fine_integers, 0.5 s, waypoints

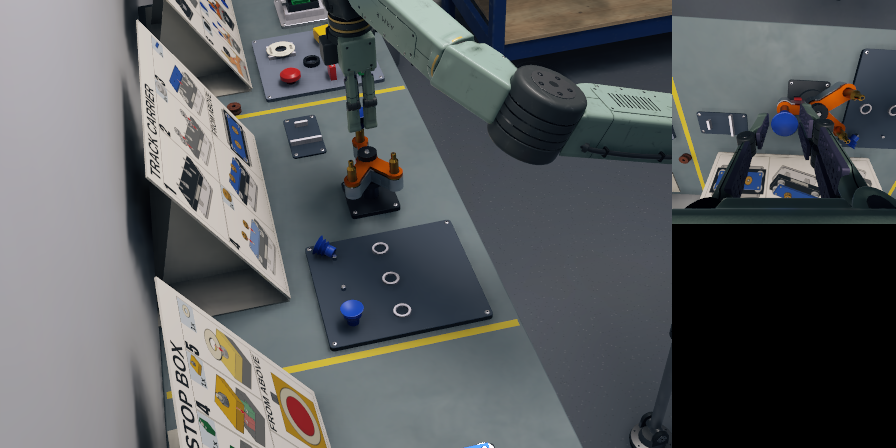R 710 -243 128, 0 0 -100, -3 100 0, 39. Camera 929 915 923, -11 -75 -66, -97 21 -8
71032,-24251,12844,466,-31380,21,3861

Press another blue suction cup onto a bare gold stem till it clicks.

71421,-22871,16331,1475,-31383,-24,4574
